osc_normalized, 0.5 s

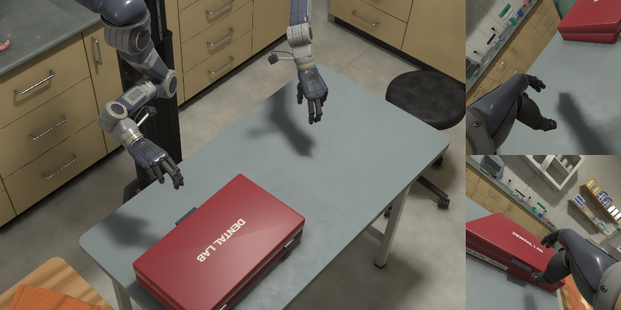R 356 -346 985, 52 -2 -86, 86 -2 52, 70, tips 15 5 125, 24 89 126, 6 90 125, -10 40 66, -21 39 59. L 439 169 943, 0 0 -100, -91 42 0, 77, tips 14 0 125, 24 -93 126, 7 -93 125, -10 -41 66, -21 -39 60. Base. Camera 1246 -1075 2353, -45 50 -74, 74 67 0

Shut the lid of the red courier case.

[-0.020, -0.012, 0.094, 0.010, 0.152, -0.004, -1.00, -0.001, -0.092, -0.012, 0.000, 0.090, -0.005, 0.000, 0.089, 0.001, 0.000, 0.000, 0.000, 0.000, 0.000, 0.000, 0.000, 0.000, 0.000, 0.000, 0.000, 0.000, -1.00, 0.006, 0.068, -0.012, 0.001, -0.067, -0.010, 0.000, -0.073, 0.001, 0.000, 0.000, 0.000, 0.000, 0.000, 0.000, 0.000, 0.000, 0.000]
